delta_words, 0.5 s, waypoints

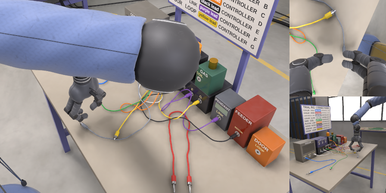R -215 799 726, -5 100 8, -71 2 -70, 25, tips 0 -25 159, 15 22 160, -15 23 160. Base. Camera 874, 0 70 71, 100 0 0

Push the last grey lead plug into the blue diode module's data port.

R left 13 down 40 near 21 ccw 7 open 1t500500500i500500500m500500500 B500500500
